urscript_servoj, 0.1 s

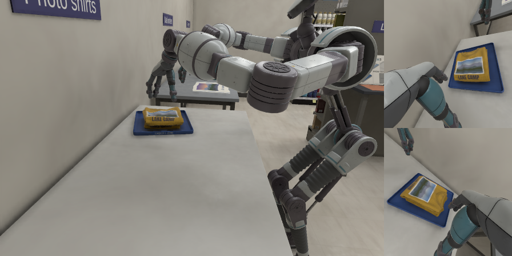R joints 128 71 -90 129 73 -82 59, 607 -287 236, -16 -3 -99, 99 -2 -16, 119, tips 22 -14 152, 30 128 154, 6 130 155. L joints 110 41 -72 102 77 -71 10, 769 73 219, -2 9 -100, -67 74 8, 119, tips 21 14 152, 30 -128 154, 6 -130 155. Torso joints 406. Base. Camera 715 1185 494, -6 -93 -36, -100 6 3
servoj([2.2413, 1.2425, -1.5736, 2.2469, 1.2692, -1.4260, 1.0359]) # right
rq_move(0) # right
set_thumb([0.022, -0.014, 0.152]) # right
set_index([0.030, 0.128, 0.154]) # right
set_middle([0.006, 0.130, 0.155]) # right
servoj([1.9276, 0.7240, -1.2611, 1.7737, 1.3498, -1.2390, 0.1750]) # left
rq_move(0) # left
set_thumb([0.021, 0.014, 0.152]) # left
set_index([0.030, -0.128, 0.154]) # left
set_middle([0.006, -0.130, 0.155]) # left
set_torso([0.406])
set_base([0.000, 0.000, 0.0000])

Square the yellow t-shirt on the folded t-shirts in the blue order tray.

halt
